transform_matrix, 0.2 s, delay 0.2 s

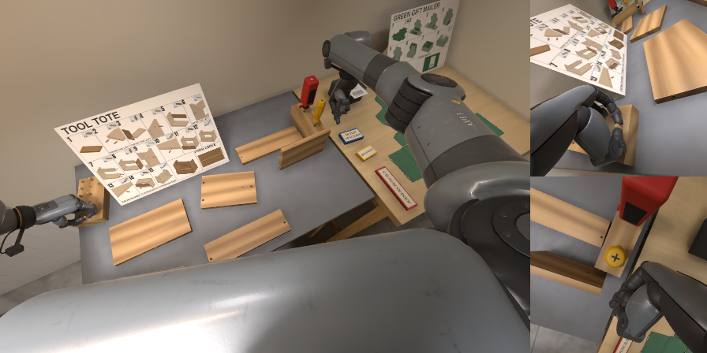R 574 -353 158, -85 1 -52, 52 1 -85, 0, tips 23 44 80, 24 47 124, 6 44 75, -13 40 67. L 401 549 32, 3 -4 -100, -66 75 -5, 0, tips 17 -35 107, 25 -53 108, 6 -44 66, -13 -40 59. Base. Head -9 62. Camera 113 -10 698, 46 -7 -89, -16 -99 0
right matrix: 0.009 0.522 -0.853 0.574 1.000 0.007 0.015 -0.353 0.013 -0.853 -0.521 0.158; gripper: 0.000; thumb: 0.023 0.044 0.080; index: 0.024 0.047 0.124; middle: 0.006 0.044 0.075; ring: -0.013 0.040 0.067
left matrix: -0.748 -0.663 0.027 0.401 -0.664 0.747 -0.041 0.549 0.007 -0.049 -0.999 0.032; gripper: 0.000; thumb: 0.017 -0.035 0.107; index: 0.025 -0.053 0.108; middle: 0.006 -0.044 0.066; ring: -0.013 -0.040 0.059
base: 0.000 0.000 0.000
head: -0.159 1.089

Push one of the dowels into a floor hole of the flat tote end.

right thumb: 0.024 0.044 0.080
left matrix: -0.748 -0.663 0.027 0.400 -0.664 0.747 -0.041 0.549 0.007 -0.049 -0.999 0.052; thumb: 0.019 -0.038 0.106; index: 0.025 -0.050 0.107; middle: 0.006 -0.045 0.064; ring: -0.013 -0.041 0.058
